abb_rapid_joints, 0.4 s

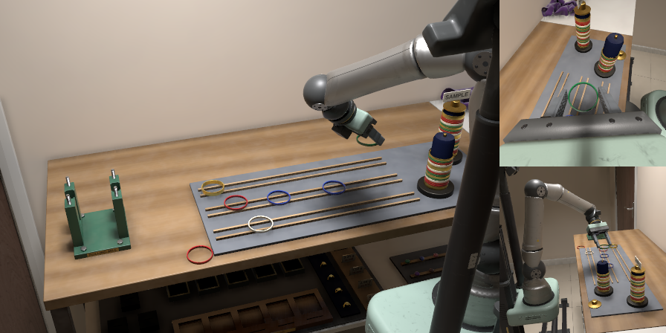R joints -16 5 21 116 -45 81 -57, 409 80 180, 22 -68 -70, -94 -33 3, 59. Torso joints 441. Camera -667 688 856, 81 -23 -53, -29 -96 -2
MoveAbsJ [-16.3,4.7,20.5,116.4,-44.7,81.4,-57.1], vmax, fine, tool0;
g_MoveTo 59.1;
Set_torso [441.4];

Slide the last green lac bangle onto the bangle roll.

MoveAbsJ [-9.0,-3.8,13.5,122.0,-44.2,78.6,-62.1], vmax, fine, tool0;
g_MoveTo 53.2;
